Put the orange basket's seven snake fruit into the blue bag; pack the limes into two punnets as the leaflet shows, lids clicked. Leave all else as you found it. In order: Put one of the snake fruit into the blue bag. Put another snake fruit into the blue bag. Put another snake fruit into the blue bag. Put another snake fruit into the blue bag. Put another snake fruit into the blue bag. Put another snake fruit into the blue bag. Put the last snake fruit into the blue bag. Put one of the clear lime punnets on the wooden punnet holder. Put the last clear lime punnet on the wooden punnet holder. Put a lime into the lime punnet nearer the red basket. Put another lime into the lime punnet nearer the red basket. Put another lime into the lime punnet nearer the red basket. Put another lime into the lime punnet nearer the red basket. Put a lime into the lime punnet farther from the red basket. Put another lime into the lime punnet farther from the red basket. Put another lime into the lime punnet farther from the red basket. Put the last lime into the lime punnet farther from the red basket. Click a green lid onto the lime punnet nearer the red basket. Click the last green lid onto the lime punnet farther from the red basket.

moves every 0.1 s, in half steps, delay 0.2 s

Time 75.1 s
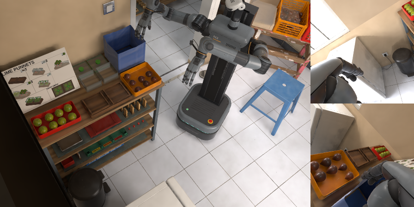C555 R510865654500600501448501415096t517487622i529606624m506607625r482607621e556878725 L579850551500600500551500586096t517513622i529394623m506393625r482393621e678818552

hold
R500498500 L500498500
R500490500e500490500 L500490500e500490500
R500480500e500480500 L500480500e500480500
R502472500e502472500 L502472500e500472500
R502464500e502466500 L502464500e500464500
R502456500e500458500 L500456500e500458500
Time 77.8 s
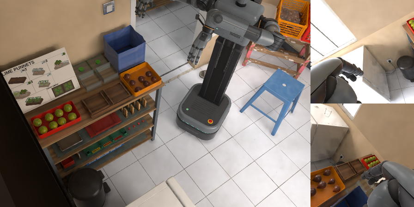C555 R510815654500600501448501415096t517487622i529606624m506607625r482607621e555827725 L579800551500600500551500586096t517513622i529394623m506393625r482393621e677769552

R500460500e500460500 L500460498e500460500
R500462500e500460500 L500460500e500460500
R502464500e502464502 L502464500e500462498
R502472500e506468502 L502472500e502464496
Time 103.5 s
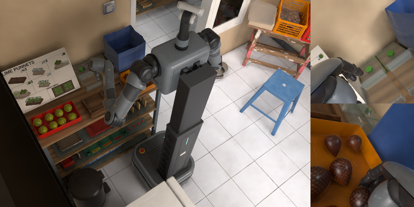C555 R519919612513599495408514536040t517518623i526574624m506574624r487541558e623857589 L429882573500600500559500419096t517513622i529394623m506393625r482393621e473845470

R498480500
R500494502
hold
hold
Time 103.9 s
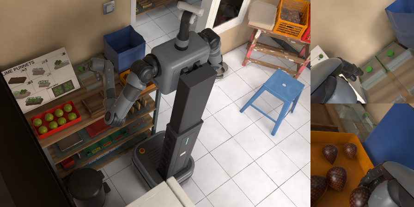C555 R519913612513599495408514536040t517518623i526574624m506575624r487542557e623857590 L429882573500600500559500419096t517513622i529394623m506393625r482393621e473845470

R500480500
R500456498
R496430500498506498500
R492412504496514494500
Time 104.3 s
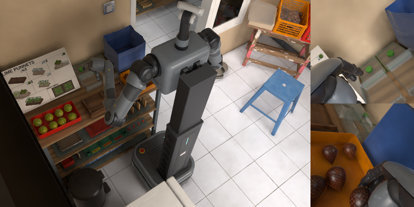C555 R519909612513599495408514536040t517518623i526574624m506575624r487542557e624856591 L429882573500600500559500419096t517513622i529394623m506393625r482393621e473845470

R486402512496520494500
R482400518496522492500
R473402527494520492500
R463406537494520492500
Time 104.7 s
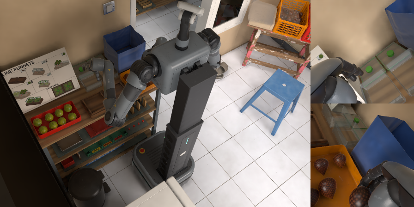C555 R517890614515598491413518546040t517518623i526574624m506574624r487542557e617858594 L429882573500600500559500419096t517513622i529394623m506393625r482393621e473845470

R453416547494522492500
R447424555496522492500
R440438564496522494500
R436452568496522494500
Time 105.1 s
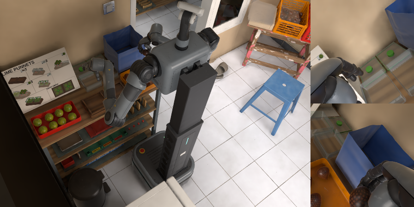C555 R509871622519597483422525558040t517518623i526574624m506574624r487542557e596857603 L429882573500600500559500419096t517513622i529394623m506393625r482393621e473845470

R432464574496522494500
R430476576496522494500e421452546
R434492574496520494500e441442553
R440504570498518496500e449444545
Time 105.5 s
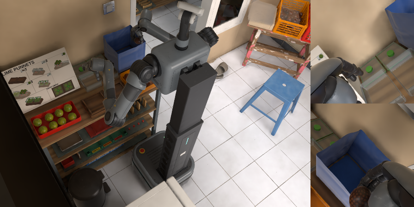C555 R495862637520595476435531569040t517518623i526574624m506574624r487542557e576848613 L429882573500600500559500419096t517513622i529394623m506393625r482393621e473845469

R455514553498516498500e463464523
R473520531500512500500
R488514514
hold
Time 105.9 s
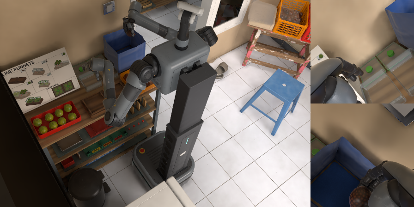C555 R483863650521593470445537575040t517518623i526574624m506574624r487542557e567839619 L429882573500600500559500419096t517513622i529394623m506393625r482393621e473846469

R502500500500500500500
R502500500500500500500t502512498r500501499
R500504500
R504522502
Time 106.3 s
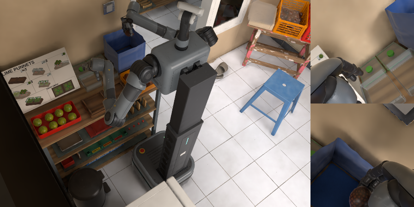C555 R482864651521593470446536576040t517518623i526574624m506574624r487542557e567839619 L429882573500600500559500419096t517513622i529394623m506393625r482393621e473846470

R510544502
R516570504
R516590504
R512604502
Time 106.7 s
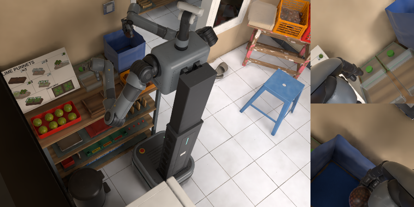C555 R483871651521593471446536576040t517518623i526574624m506574624r486543556e570842618 L429882573500600500559500419096t517513622i529394623m506393625r482393621e473846470

R506606502
R502610500
R500606500e506504494
R502600500e504498504
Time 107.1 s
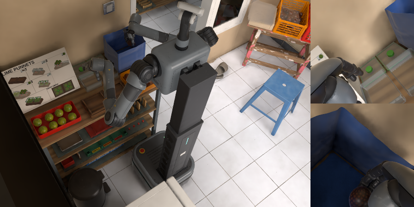C555 R485894652521593470446536576040t518518623i526574624m506574624r486543556e572847614 L429882573500600500559500419096t517513622i529394623m506393625r482393621e473846470

R502586502e496500498
R502566502e490502492
R500544500t500509499i500496500m500495499
R500522500t500503500i500499500m500498500
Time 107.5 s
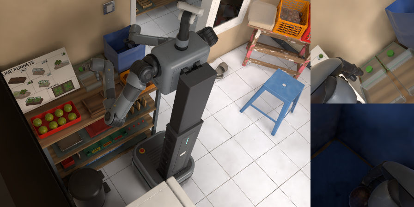C555 R485915652521593470446537576040t518518623i526574624m506574624r486543556e571846613 L429882573500600500559500419096t517513622i529394623m506393625r482393621e473846470

Rt500499500i500501500m500501500
Rt500499500m500501500
Rt500499500i500502500m500502500
Rt500498500i500502500m500502500
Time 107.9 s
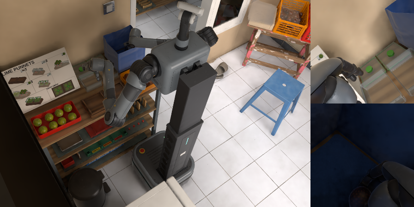C555 R485919652521593471446536576043t517516624i526575625m506576625r486543556e571847612 L429882573500600500559500419096t517513622i529394623m506393625r482393621e473845469

Rt500495500i501506500m500506500r500499502
Rt500495500i501506500m500506500r500499505
Rr500499505
Rr500499505
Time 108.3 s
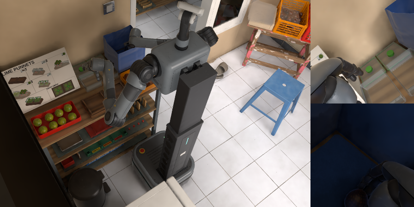C555 R485919652521593471446536576050t517513624i527580625m506580625r487542557e571847613 L429882573500600500559500419096t517513622i529394623m506393625r482393621e473845470

Rr500499505
Rr500499505
hold
hold
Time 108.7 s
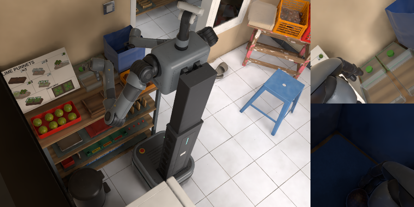C555 R485919652521593471446536576056t517511624i527582625m506583625r487541564e571847613 L429882573500600500559500419096t517513622i529394623m506393625r482393621e473845470

R500480500e508496512
R498456498t500498500i500503500m500503500e514494518
R496430498t500496500i500504500m500504500e514492518
R494410496i500504500
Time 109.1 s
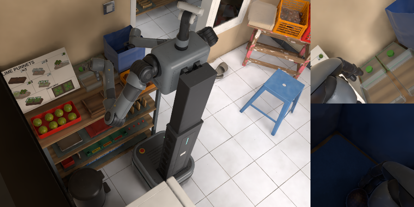C555 R485916652521593471446536576056t517510624i527582625m506583625r487541566e572846614 L429882573500600500559500419096t517513622i529394623m506393625r482393621e473846470

R490400494
R488396490
R488396486
R490396480
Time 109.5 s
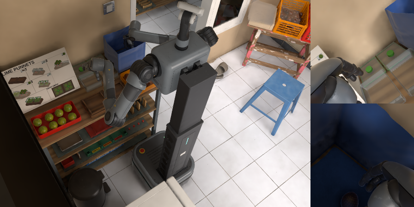C555 R484896651520594471446535576063t517507624i527587625m506587625r487541566e574844618 L429882573500600500559500419096t517513622i529394623m506393625r482393621e473846470

R493396474500496502500
R495400466504492504500
R499408452506486508500e504492510
R502418436508480510500
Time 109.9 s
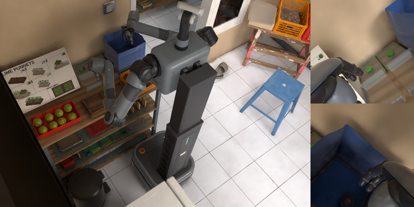C555 R482873646519594472444534576064t517507624i527587625m506587625r487541566e572841620 L429882573500600500559500419096t517513622i529394623m506393625r482393621e473846470

R512446418510478512500
R518476404510480514500
R522512401508480512500
R524538405508478512500
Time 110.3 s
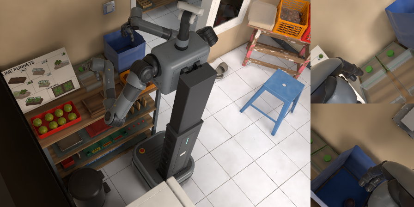C555 R483859631514597482431522569064t517507624i527587625m506587625r487541566e577844618 L429882573500600500559499419096t517513622i529394623m506393625r482393621e473845470

R526558411508478512500
R524570421508480514500
R522580429508480514500
R522586435510478514500e569516478
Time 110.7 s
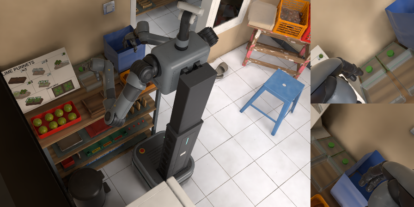C555 R488867611506599491420510559064t517507624i527587625m506587625r487541566e590852611 L429882573500600500559500419096t517513622i529394623m506393625r482393621e473845470

R523590443510478514500e568508480
R521594451508480514500e561506476
R517594464508480512500
R513592472508482512500
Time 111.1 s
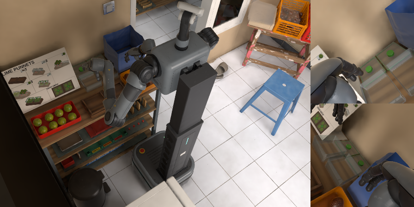C555 R492886598496600499411497545064t517507624i527587625m506587625r487541566e605855606 L429882573500600500559500419096t517513622i529394623m506393625r482393621e473845470

R508572484506486510500
R506550494504490508500
R502526498
R500508500
